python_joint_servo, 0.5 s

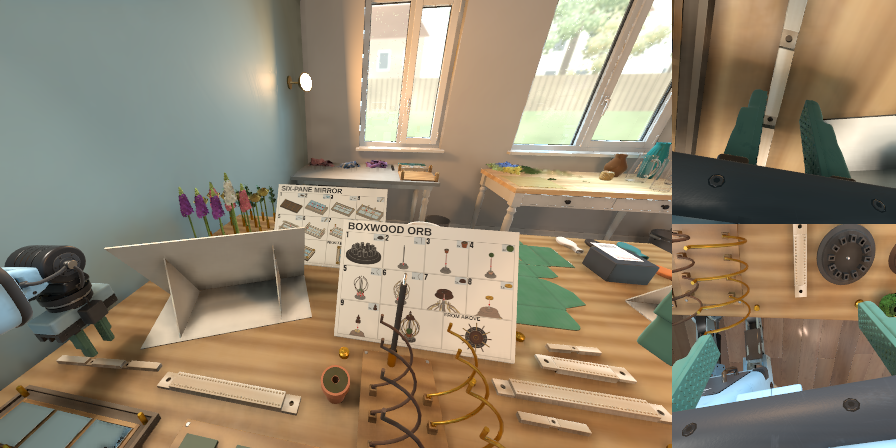R joints 37 129 31 123 142 -95 44, 308 -304 375, 0 0 -100, 0 -100 0, 110. L joints 114 49 -85 56 -93 87 87, 619 473 59, -1 0 -100, 98 -18 -1, 28. Torso joints 351. Base. Head -6 26. Camera 224 -9 515, 90 -9 -44, -10 -99 0
right.servo_j([0.646, 2.244, 0.544, 2.142, 2.482, -1.650, 0.772])
right.gripper.move(0.110)
left.servo_j([1.985, 0.853, -1.490, 0.983, -1.628, 1.523, 1.520])
left.gripper.move(0.028)
torso.move(0.351)
base.move(0.000, 0.000, 0.000)
head.move(-0.101, 0.452)

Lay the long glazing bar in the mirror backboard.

right.servo_j([0.645, 2.245, 0.544, 2.142, 2.482, -1.649, 0.772])
left.servo_j([1.953, 0.856, -1.492, 0.992, -1.636, 1.484, 1.527])
head.move(-0.099, 0.452)
